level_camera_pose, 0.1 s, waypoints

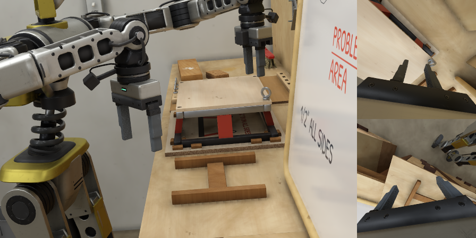R -107 329 1000, 0 100 0, -60 0 80, 99. L 180 302 1418, 0 100 0, 45 0 -89, 43. Base. Camera 492, -3 28 96, 100 10 0
R473582500500600500440500580099 L545576604500600500545500411043 B500500500

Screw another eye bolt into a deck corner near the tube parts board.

L533579630500600500594500467037
